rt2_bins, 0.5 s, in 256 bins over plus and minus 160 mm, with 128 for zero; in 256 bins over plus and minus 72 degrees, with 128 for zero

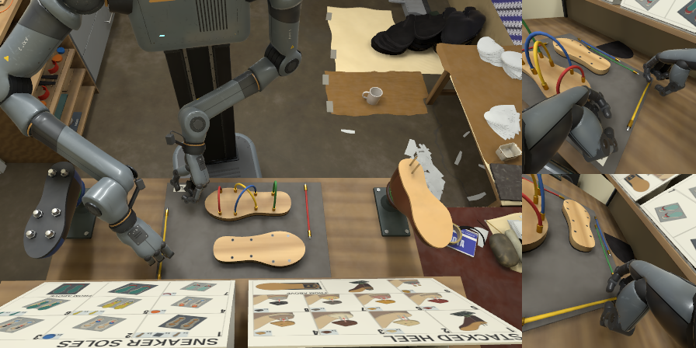R 533 -188 53, 1 -2 -100, 79 61 0, 7, tips 17 30 107, 25 63 109, 6 44 75, -13 40 67. L 374 -116 46, 24 -67 -70, -76 -58 30, 7, tips 17 -30 107, 25 -62 108, 6 -44 75, -13 -40 67. Base. Camera 866 6 998, -47 12 -87, 19 98 3

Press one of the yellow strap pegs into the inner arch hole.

0 155 131 125 121 119 162 237 128 128 128 128 128 128 128 128 128 128 128 128 130 131 128 128 128 129 237 128 128 128 128 128 128 128 128 128 128 128 128 128 128 128
